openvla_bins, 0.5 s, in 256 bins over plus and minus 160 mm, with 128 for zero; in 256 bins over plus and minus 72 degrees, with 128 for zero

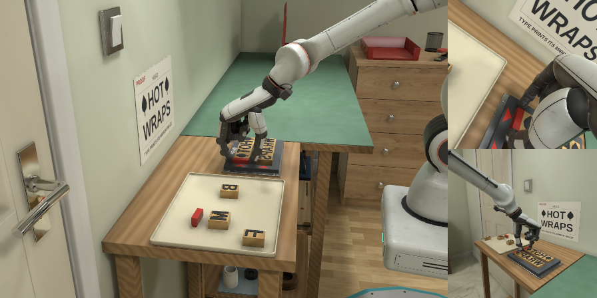R 45 18 1178, 1 92 39, -98 -7 19, 26, tips 21 33 177, 21 99 178, 9 61 97, -14 58 86, -31 57 76. Base. Camera 1320, -1 -92 -39

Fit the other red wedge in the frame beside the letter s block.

127 124 121 128 128 128 49 128 128 128 128 129 128 127 128 131 128 128 131 128 128 131 128 128 128
